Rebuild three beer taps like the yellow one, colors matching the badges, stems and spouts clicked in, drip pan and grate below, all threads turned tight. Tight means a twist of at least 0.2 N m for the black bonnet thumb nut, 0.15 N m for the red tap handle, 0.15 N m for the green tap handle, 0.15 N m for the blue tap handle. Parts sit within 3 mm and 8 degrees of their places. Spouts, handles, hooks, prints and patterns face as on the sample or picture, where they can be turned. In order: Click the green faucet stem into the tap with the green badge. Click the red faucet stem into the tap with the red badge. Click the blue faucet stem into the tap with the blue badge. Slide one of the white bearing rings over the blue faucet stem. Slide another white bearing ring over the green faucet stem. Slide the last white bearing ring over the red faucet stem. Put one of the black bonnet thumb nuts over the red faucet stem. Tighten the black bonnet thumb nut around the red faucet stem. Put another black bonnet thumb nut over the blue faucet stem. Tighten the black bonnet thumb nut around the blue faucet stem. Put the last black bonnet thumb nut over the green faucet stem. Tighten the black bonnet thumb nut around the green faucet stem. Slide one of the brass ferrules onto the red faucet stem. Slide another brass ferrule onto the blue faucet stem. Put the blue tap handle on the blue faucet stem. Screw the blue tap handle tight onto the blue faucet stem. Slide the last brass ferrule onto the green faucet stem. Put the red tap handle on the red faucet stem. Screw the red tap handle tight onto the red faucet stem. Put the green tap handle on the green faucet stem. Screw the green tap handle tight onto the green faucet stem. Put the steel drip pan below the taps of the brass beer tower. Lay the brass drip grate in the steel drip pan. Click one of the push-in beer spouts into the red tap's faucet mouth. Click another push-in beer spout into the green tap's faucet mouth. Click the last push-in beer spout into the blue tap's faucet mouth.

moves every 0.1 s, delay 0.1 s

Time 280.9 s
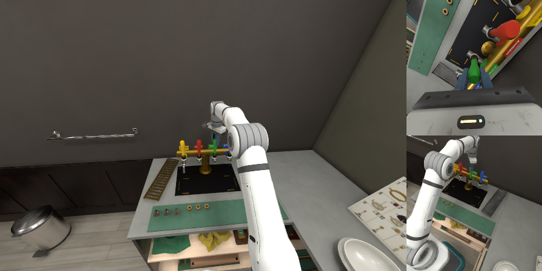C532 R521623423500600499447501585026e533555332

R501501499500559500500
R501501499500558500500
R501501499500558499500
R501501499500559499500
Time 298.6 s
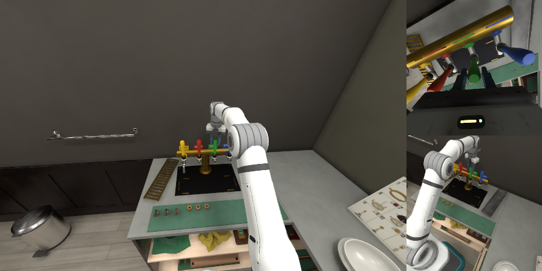C532 R521624423500600499599500489034e533555332

R500499500500441500500
R500500500500441500500
R500500499500442500500
R500500499500442500500
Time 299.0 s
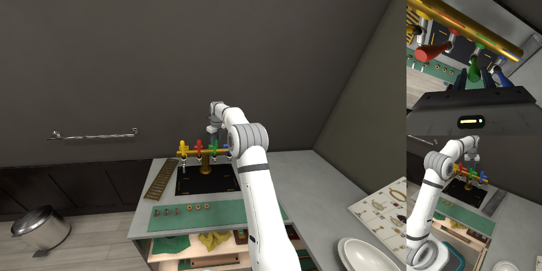C532 R521623423500600499573500568034e533555332

R500499500500441500500
R500500500500441500500
R500500500500442500500
R500500500500442500500
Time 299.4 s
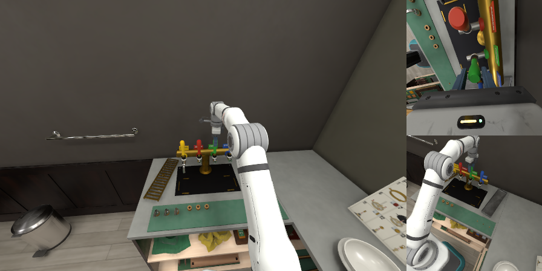C532 R521623423500600499496501600034e533555332

R500499500500442500500
R500500500500441500500
R500500499500441500500
R500500499500446500466
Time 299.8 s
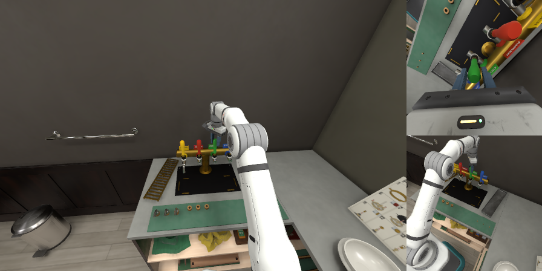C532 R521623423500600499421501562034e533555332

R500499500501466500500
R500499500500487500500
hold
hold
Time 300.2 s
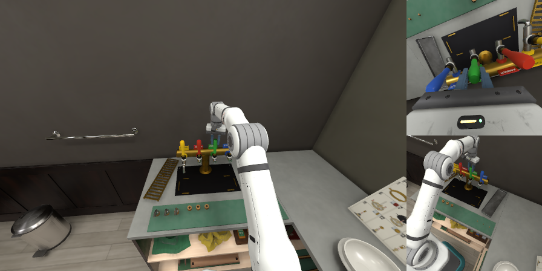C532 R521623423501600499401501514026e533555332

hold
R500499500500524500500
R500499500500548500500
R501499500501558500500
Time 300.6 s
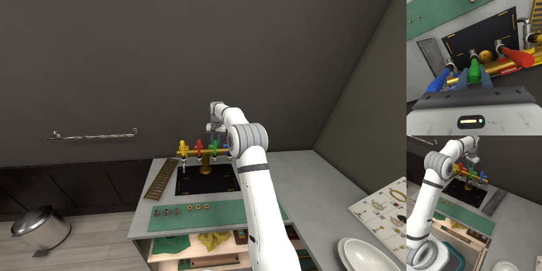C532 R521623423500600499404501527026e533555332

R501499500501559500500
R501499500500559500500
R501499500500559500500
R501499499500559500500
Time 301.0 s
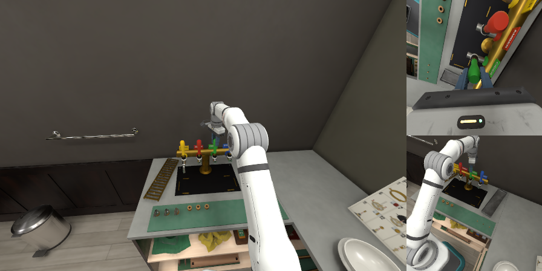C532 R521623423500600499458501591026e533555332

R501499499500559500500
R501499499500559500500
R501499499500559500500
R501499499500558500500
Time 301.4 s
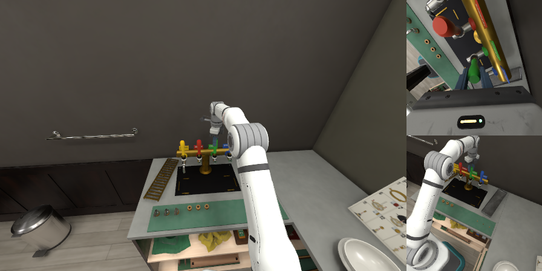C532 R521624423500600499542501591026e533555332

R501499499500558500500
R501499498500559500500
R501499498500559500500
R501499498499559500500
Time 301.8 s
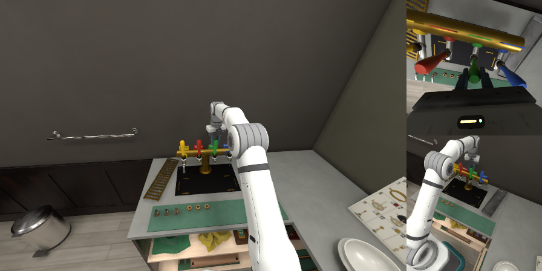C532 R521624423500600500596500527026e533554331

R500499498499559500500
R500499498499559500500
R500499498499559500500
R500499498499559500500
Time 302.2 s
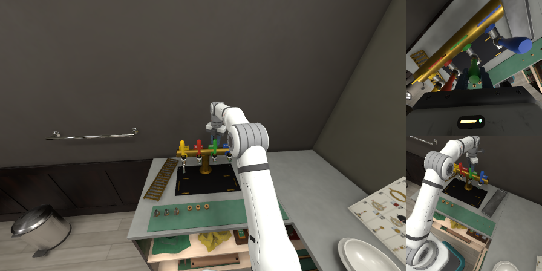C532 R522624423500600500577500436026e533555332

R500499498500559500500
R499499498500559500500
R499499499499558500500
R499499499499558500500
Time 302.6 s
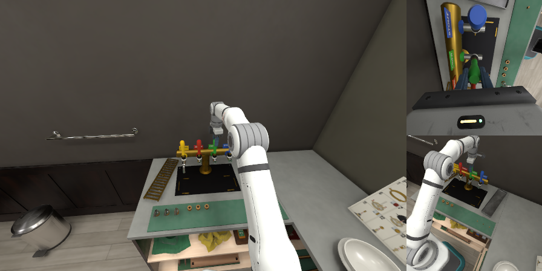C532 R522624423500600500511500401026e533554331

R499499499500557501500
R499499499500546500500
R499499499500534500500
R500499499500529501500
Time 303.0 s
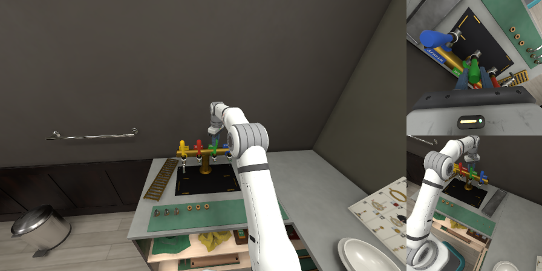C532 R521624423501600499438500422026e533555332

R500499500500526501500
R499499500500516500500
R499499500500506500500
hold
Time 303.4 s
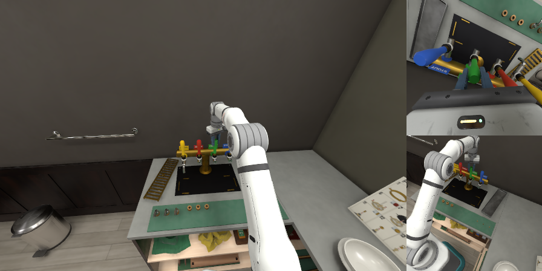C532 R521624423501600499416500446026e533555332

hold
R500499500500503500512
hold
hold
R500500499
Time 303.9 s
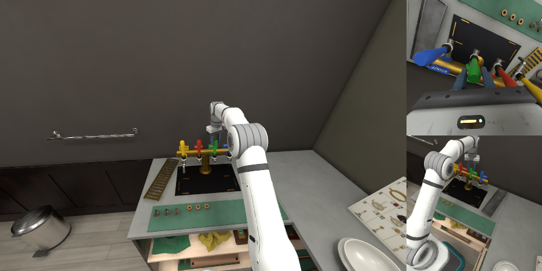C532 R521623423500600499415500448038e533555332

hold
hold
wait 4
R500501500
hold
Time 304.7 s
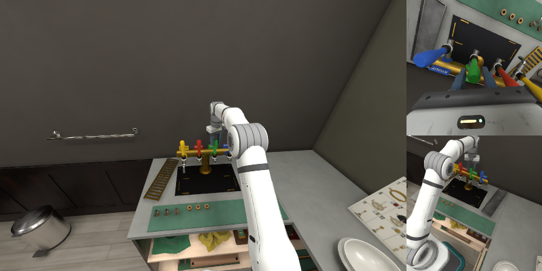C532 R521624423500600499414500449038e533555332

hold
hold
R500492499
R501484499500499500500
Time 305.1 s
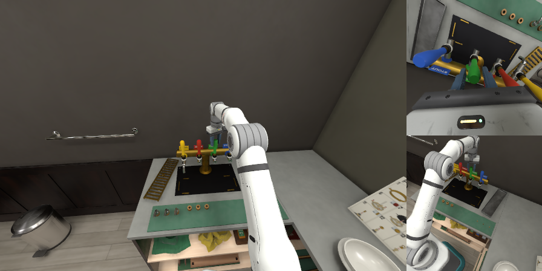C532 R521624423500600499414500449038e533555332

R504472496500495500500
R509467492500488500484
R517480485500477500500
R524500478500467500500
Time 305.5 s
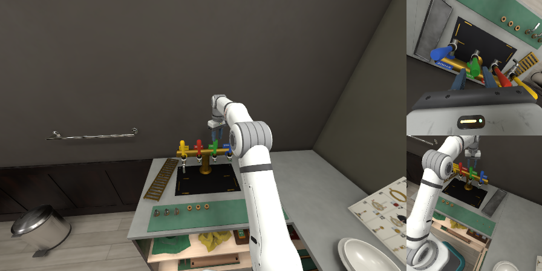C532 R525612420501600499425500433037e535550328

R528511476500462501500
R529512477500461500500
R528513478500461500500
R528514480500461500500
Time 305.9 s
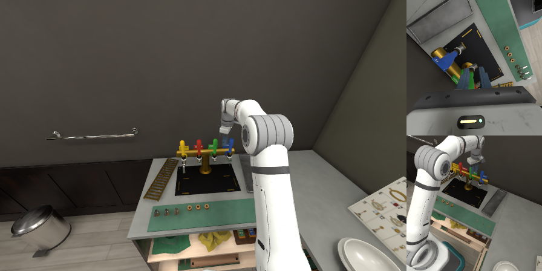C532 R536617411500600500466500406022e539543321

R528514482500461500500
R529513484500461500500
R529514486500461500500
R529514489500461499500
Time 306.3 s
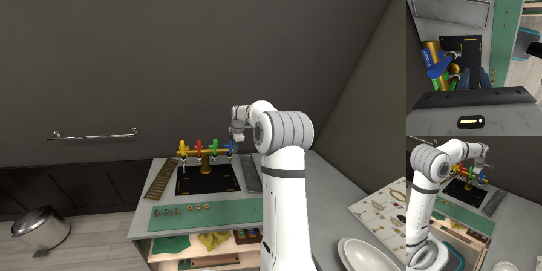C532 R548623403499600500523500403022e545538315

R530515494500461499500
R531516499499460500500
R531520506499460500500
R531525512500461500500
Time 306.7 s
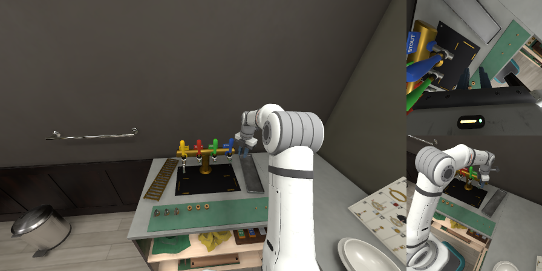C532 R561630402499600499573500431022e550539315

R529536514500464499500
R526547514501468499500
R520555510500475500500
R515558507500482500500
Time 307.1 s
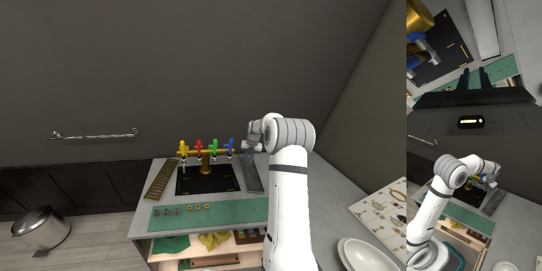C532 R573647407500600499597500475022e556547324

R510559505501488500500
R506559503501492500500
R504555502500495500500
R502549501500497499500
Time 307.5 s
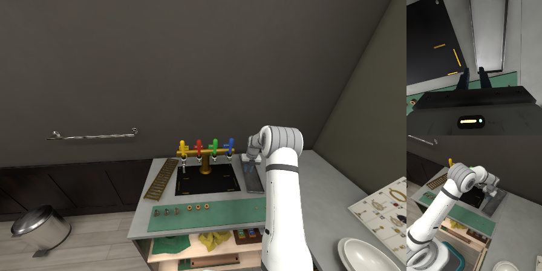C532 R577675409499600499600501492022e561562336

R501535500
R500521500
R500509500
hold
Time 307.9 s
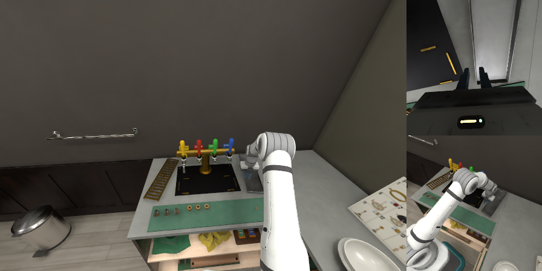C532 R577686409500600499600500493022e561568340

hold
hold
R501500505
R501501513
R502502526
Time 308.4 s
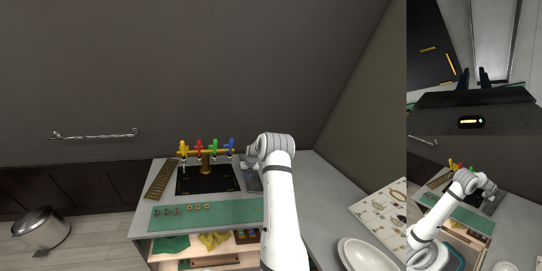C532 R577686411500600499600500493022e561570342

R503502538
R504503548
R505504552
R504511542
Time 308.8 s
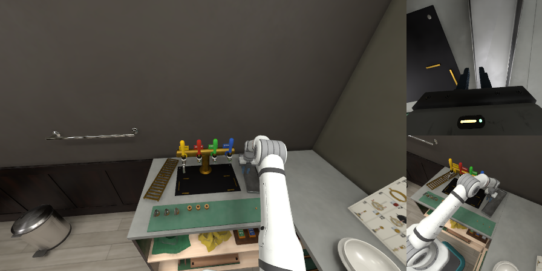C532 R578687425500600499600500493022e562581347

R502519529
R501521515
R501521505
R501517500
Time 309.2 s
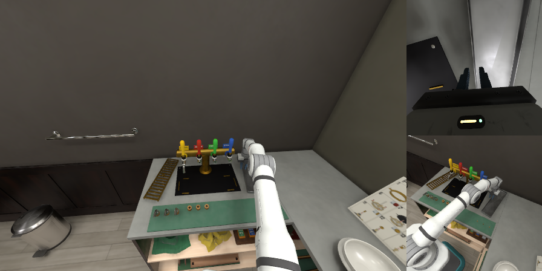C532 R579694438500600499600500493022e562603354

R500513500
R500507500
R500503500
hold
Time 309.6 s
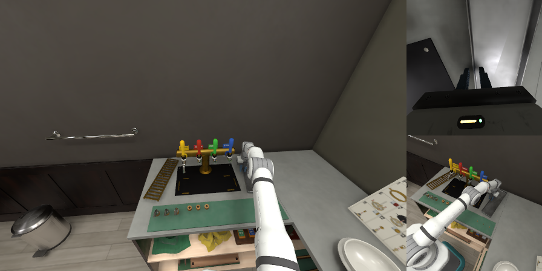C532 R580700439500600499600500493022e562607354

R500500500500500500478
hold
hold
hold
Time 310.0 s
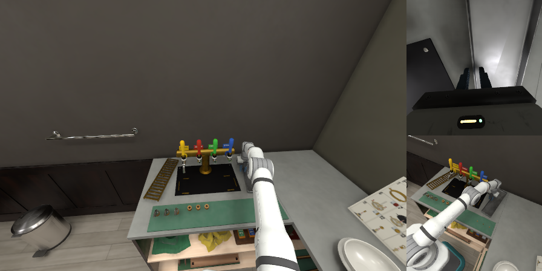C532 R580700439500600499600500493021e562607354

hold
hold
hold
hold
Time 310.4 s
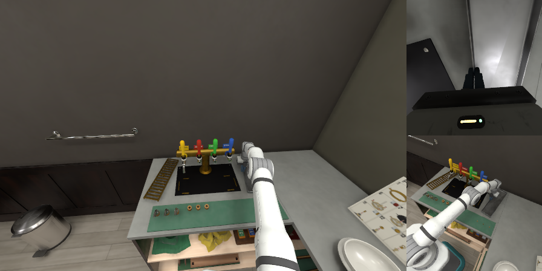C532 R580700439500600499600500493002e562607354

R500494499
R500488498
R499478491500497500500
R498474481500493500500
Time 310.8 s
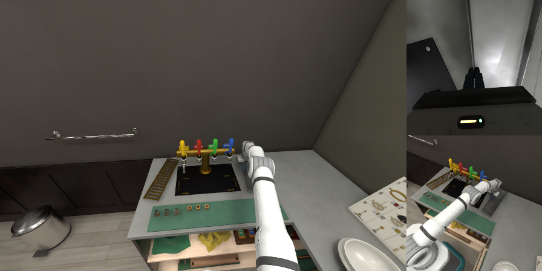C532 R579696437499600499600501495002e562602353

R496479466500487499500
R494490454500483499500
R493496448500481499500
R493497447499481499500
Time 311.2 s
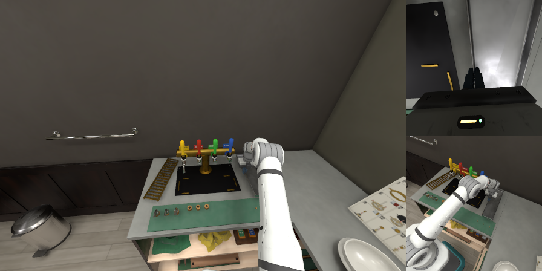C532 R577691423499600500599501515002e562583348

R492498448499481499500
R490498449499480499500
R485498450499478499500
R480497453499476499500
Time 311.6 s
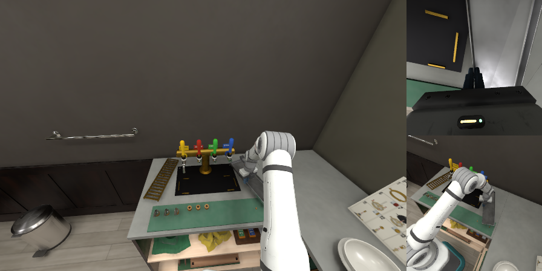C532 R573691401500600500590500544002e560566339

R473497459499474500500
R466497466500473500500
R459498477500472499500
R454498486500472499500
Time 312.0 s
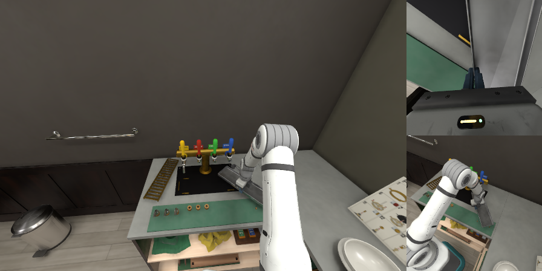C532 R561690384499600500566501575002e555556333

R451498496500474500500
R450498504500476500500
R450497511501478500500
R450498515501480500500
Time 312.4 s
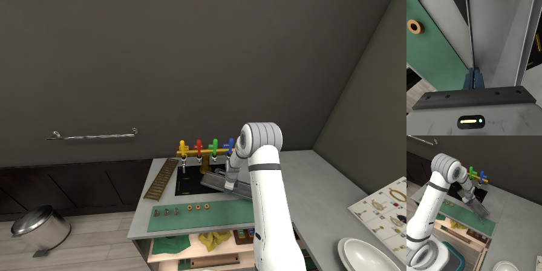C532 R540690383500600499532501595002e543554332

R451498516501480500500
R452498516500480500500
R456499515501483500500
R463502513501486501500
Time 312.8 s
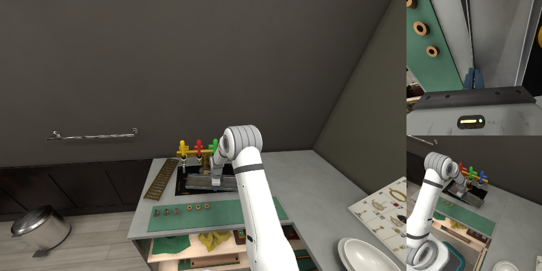C532 R519689390501600498502502600002e530557334

R478506508501491501500
R491509503
R498506501501500500500
hold
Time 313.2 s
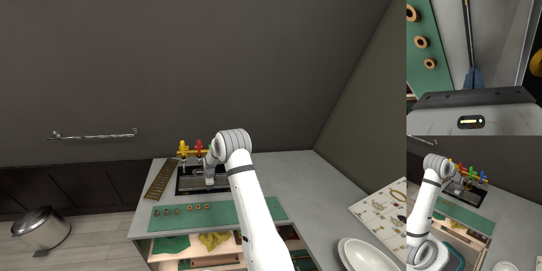C532 R511693393500600499491501600002e524562336

hold
hold
R501502500502500500500
R501505500
R501508500
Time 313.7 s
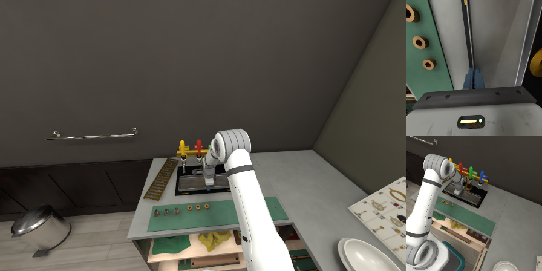C532 R511693393500600499491501600002e524563336

R500508500
R500507500
R500505500
R501504500
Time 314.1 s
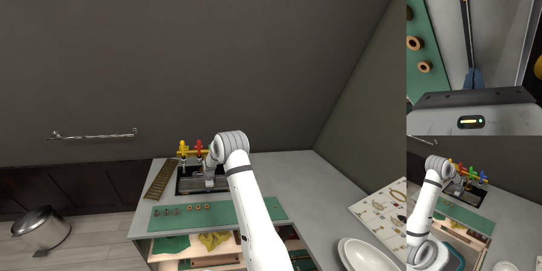C532 R511697393500600500491500600002e524565338

R501504500
hold
hold
R502495500
